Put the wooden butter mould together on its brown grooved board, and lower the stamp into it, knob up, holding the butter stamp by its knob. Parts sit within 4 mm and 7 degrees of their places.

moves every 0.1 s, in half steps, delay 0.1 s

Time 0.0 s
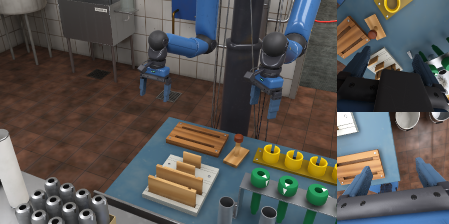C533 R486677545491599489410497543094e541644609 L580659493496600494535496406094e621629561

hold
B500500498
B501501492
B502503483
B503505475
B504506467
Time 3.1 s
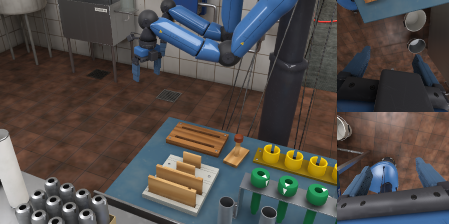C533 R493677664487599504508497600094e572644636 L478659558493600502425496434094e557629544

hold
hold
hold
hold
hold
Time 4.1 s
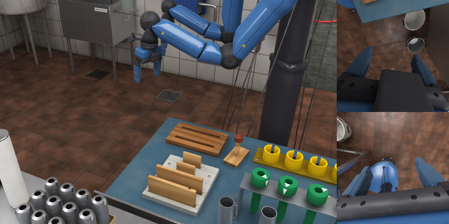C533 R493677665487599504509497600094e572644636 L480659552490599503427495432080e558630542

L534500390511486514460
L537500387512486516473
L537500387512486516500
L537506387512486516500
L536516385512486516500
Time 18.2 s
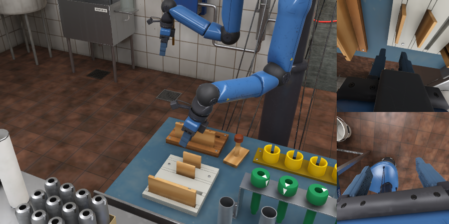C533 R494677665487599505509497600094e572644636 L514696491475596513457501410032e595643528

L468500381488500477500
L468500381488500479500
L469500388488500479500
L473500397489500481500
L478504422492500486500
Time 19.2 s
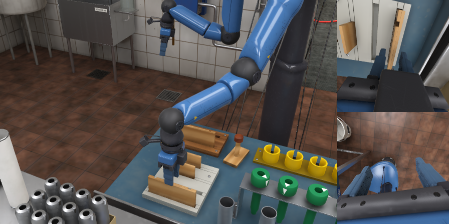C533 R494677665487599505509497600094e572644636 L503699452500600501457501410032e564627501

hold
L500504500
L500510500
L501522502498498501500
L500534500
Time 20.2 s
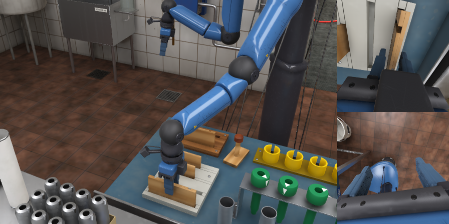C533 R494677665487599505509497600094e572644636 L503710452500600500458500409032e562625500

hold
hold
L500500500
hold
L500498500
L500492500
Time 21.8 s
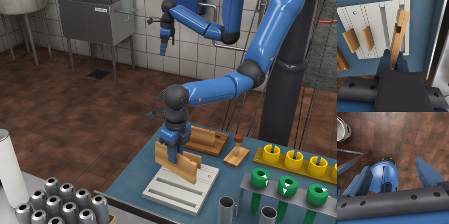C533 R494677665487599505509497600094e572644636 L507685462499600500429500430016e571633510

L523500565500564500500
L523500565501562502500
L522500564501562502500
L522500564500564500500
L522500566500564500500
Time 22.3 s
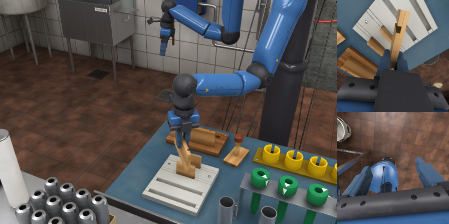C533 R494677665487599505509497600094e572644636 L514685482498600500401498490016e584640523

L522500566501562502500
L522498564499562503500
L522498564498562501500
L523500565500564500500
L523500565500564500500
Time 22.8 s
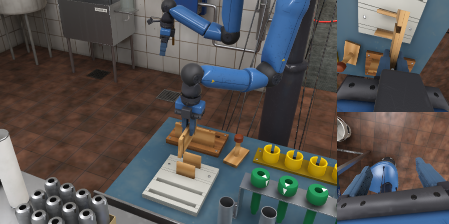C533 R494677665487599505509497600094e572644636 L519685499497600500410497543016e593643529

L522500564499562503500
L522500564499562503500
L523500565498564501500
L523498565498564501500
L521498565501562502500
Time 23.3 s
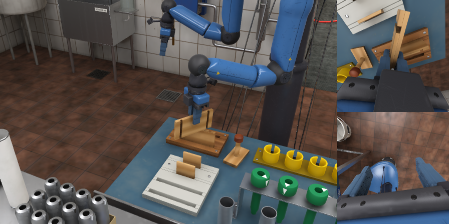C533 R494677665487599505509497600094e572644636 L526685517496600501452498588016e604644534

L521500565501562502500
L522504564498562501500
L522512564497562502500
L521526562499560503500
L519544554501552502500
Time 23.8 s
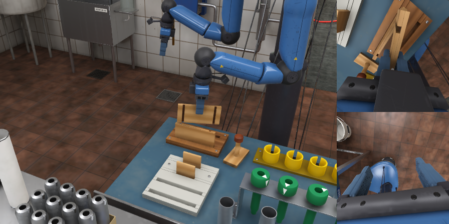C533 R494677665487599505509497600094e572644636 L532687537495600501517500599016e614643534

L515558540498540501500
L510560524498524501500
L505552511501512502500
L500532504
L501516502
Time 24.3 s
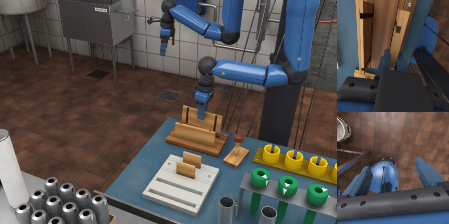C533 R494677665487599505509497600094e572644636 L535702545495600502543500590016e617643533

hold
hold
hold
hold
L499500498499500498500
L499504498497500499500
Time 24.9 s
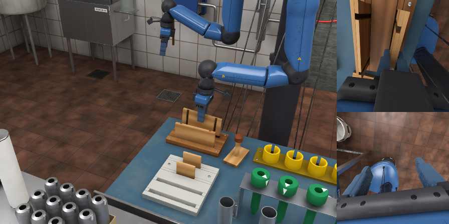C533 R494677665487599505509497600094e572644636 L535703545495600502543500591016e617643533

L500508500
L502508499
L502508499
L503510498
L504508500499500498500
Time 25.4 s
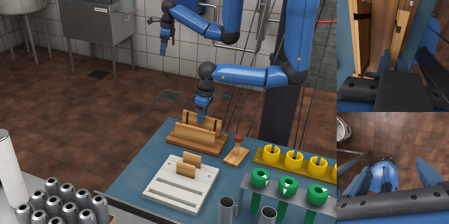C533 R494677665487599505509497600094e572644636 L535706544495600501543501590016e617643533

L502508499498500497500
L498510501498500497500
L498510501499500494500
L498508501499500494500
L498506501498500497500
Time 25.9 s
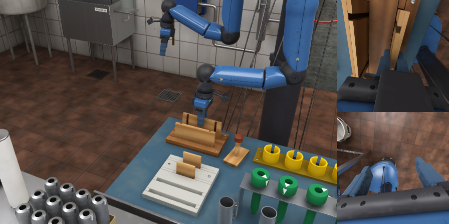C533 R494677665487599505509497600094e572644636 L535709545499600500543501590016e614643533

hold
L498500501
hold
hold
L500500500500500500516
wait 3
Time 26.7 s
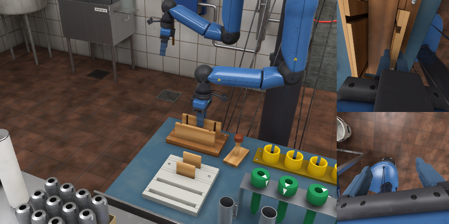C533 R494677665487599505509497600094e572644636 L535709545500600499543501590016e614643533

hold
hold
L500498500
L500490500
L499476498
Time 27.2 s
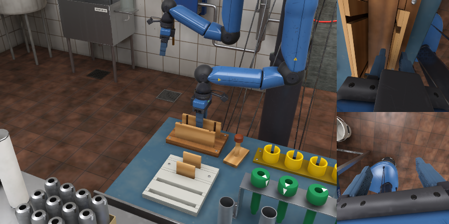C533 R494677665487599505509497600094e572644636 L535709545500600499543501590032e614643533

L500454496
L497440488501500502500
L489450467505500509500
L484472442509500518500
L476488414513500525500
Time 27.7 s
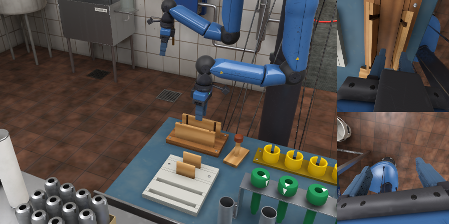C533 R494677665487599504509497600094e572644636 L533697539495600502543501590032e615643534

L469496395513500529500
L466498385514500531500
L466498383515500533500
L466498385515500533500
L469500395513500529500
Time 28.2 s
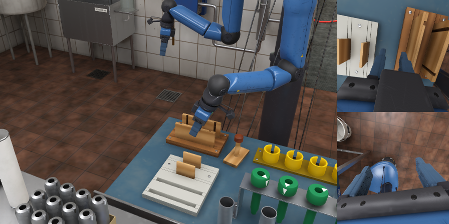C533 R494677665487599504509497600094e572644636 L525696510467593516543499590032e615643539

L476512418509500523500
L484524447505500516500
L493526474502500508500
L499520491
hold
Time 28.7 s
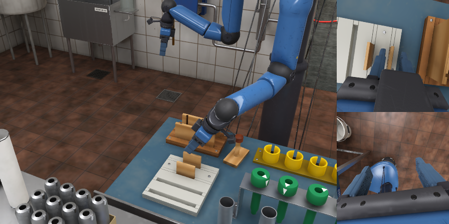C533 R494677665487599505509497600094e572644636 L520700493453585523543500590032e606644535

hold
hold
hold
L500504500
L500512500499498503500
L500524500
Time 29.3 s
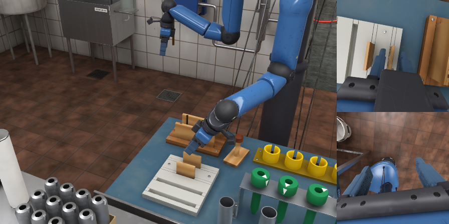C533 R494677665487599505509497600094e572644636 L520702493453585522543500590032e606644535

L502536499
L500542500
L500540500
L499528498
L500514500500500500468
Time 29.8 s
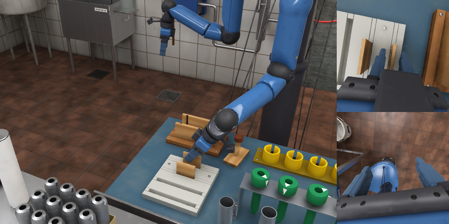C533 R494677665487599505509497600094e572644636 L520711493452585522542501591032e605644534

hold
hold
L500500500
hold
hold
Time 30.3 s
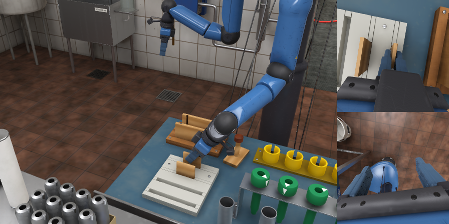C533 R494677665487599505509497600094e572644636 L520713493452585522542501591011e604644534

hold
L502492499
L502480499
L500454500
L499428503500498500500
L499412510500492500500
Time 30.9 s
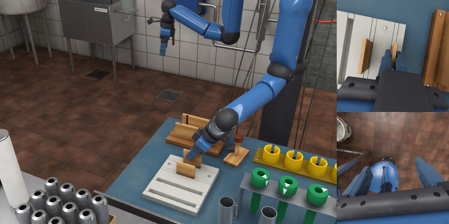C533 R494677665487599505509497600094e572644636 L520708493452585522542501591011e605644535

L497408518500484500500
L493426535501468497500
L492448549501454497500
L490472557499446498500
L490490560501442497500
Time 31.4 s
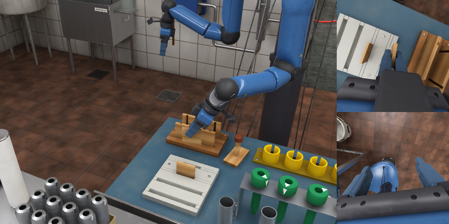C533 R494677665487599505509497600094e572644636 L519687500449586509519501598011e614643541

L492498561502440499500
L494500560502440499500
L494500560503440498500
L492500561503440498500
L493502562503438498500
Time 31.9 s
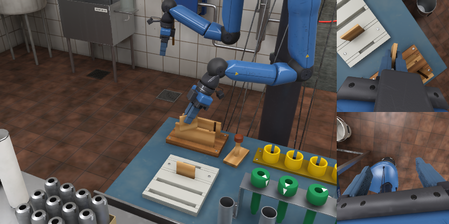C533 R494677665487599505509497600094e572644636 L517685517454587481463501593011e623642536

L495502566503436498500
L495500566503438498500
L496500563503442498500
L498502550503452498500
L500506535503466498500
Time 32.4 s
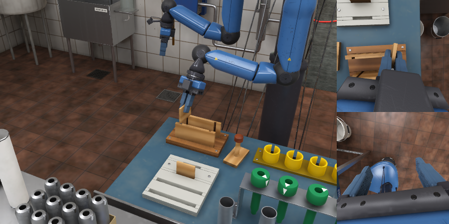C533 R494677665487599505509497600094e572644636 L515686535473588461418500558011e607644534

L500512519502482499500
L500516507502494499500
L501512502503498501500
L502504499
hold
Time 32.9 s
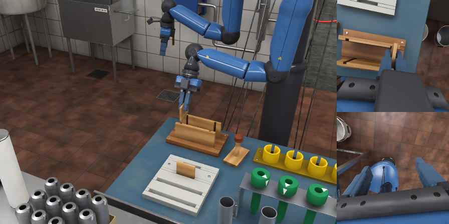C533 R494677665487599505509497600094e572644636 L515689540480589459410500543011e601644536

hold
hold
L501500502499500498500
L503502501498500497500
L500506500
L500508500
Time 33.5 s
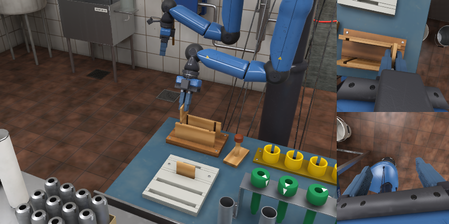C533 R494677665487599505509497600094e572644636 L516689540482589458410501543011e601644536

L499510498
L501510497
L499510498498500501500
L499510498
L500510500497500502500
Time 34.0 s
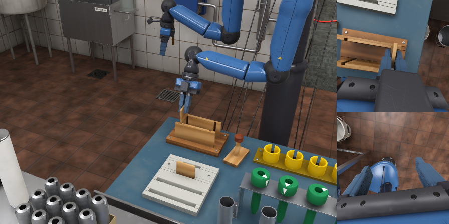C533 R494677665487599505509497600094e572644636 L515692540481589458410501543011e601644536

L501508502495500503500
L501504502
hold
hold
L501510502497500502500
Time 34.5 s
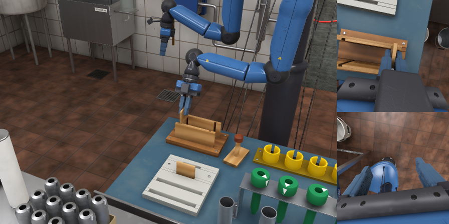C533 R494677665487599505509497600094e572644636 L515694540480587455410501543011e601644536

L502522503492500502500
L502534503492500502500
L502544503
L501546502498500501500
L500542500
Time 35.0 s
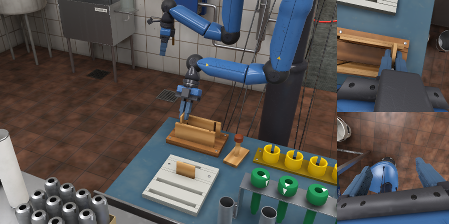C533 R494677665487599505509497600094e572644636 L516701541479585451410502543011e601644536

L500530500
L500518500501500502521
L500508500
hold
hold
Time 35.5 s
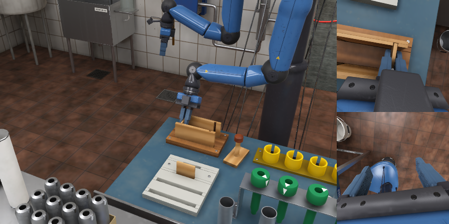C533 R494677665487599505509497600094e572644636 L516708541478584451409501542012e600644537

hold
L500500500
hold
hold
hold
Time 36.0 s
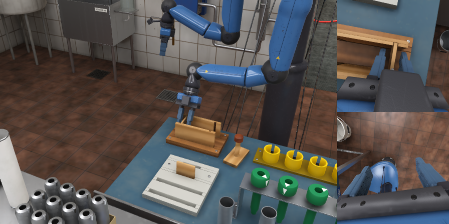C533 R494677665487599505509497600094e572644636 L516709541478584451409501542032e600644537

L500490500
L500476500500502500500
L499456491500506500500
L499440479499514498500
L497450460500528500500
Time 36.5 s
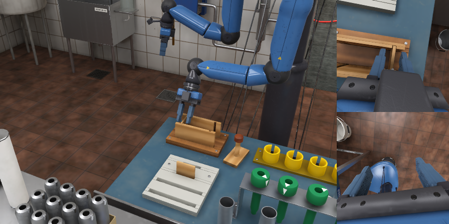C533 R494677665487599504509497600094e572644636 L515701539476584452411501546032e602644536

L496468439502544499500
L495484421502556499500
L493496415500560500500
L496500420498558501500
L496500428499556503500
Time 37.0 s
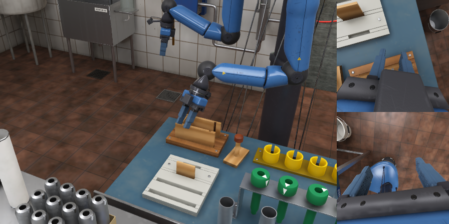C533 R494677665487599505509497600094e572644636 L514695518456585471446501584032e619643534

L496500432500554500500
L498500431500552500500
L497500429500554500500
L498500427498556501500
L498500424498558501500
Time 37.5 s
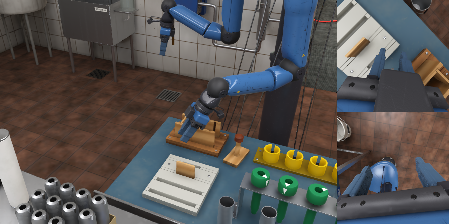C533 R494677665487599504509497600094e572644636 L513695501448585495489500599032e617643540

L500500423500560500500
L501502425499558498500
L502514438499546498500
L503526458500532500500
L502526480500518500500
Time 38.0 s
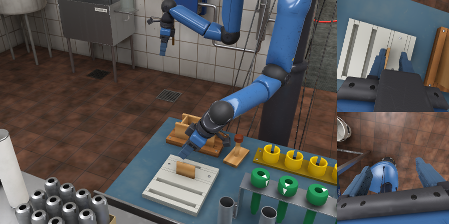C533 R493677665487599505509497600094e572644636 L513699481452585522540499592032e597643526

L501518495
L502510499
hold
L500500500
hold
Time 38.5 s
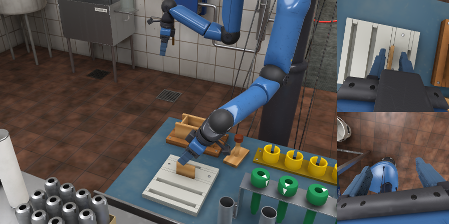C533 R494677665487599504509497600094e572644636 L514701480453585523543499590032e596643525

hold
L500502500498500501500
L500508500
L500520500
L500532500
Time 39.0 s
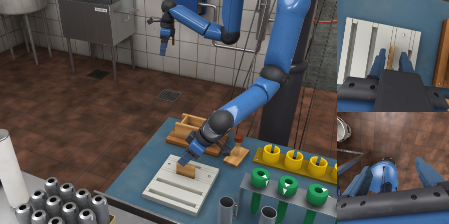C533 R494677665487599505509497600094e572644636 L514703480452585522543500591032e596643525

L499540498
L499540498
L502530499
L503516501498500501468
L500506500
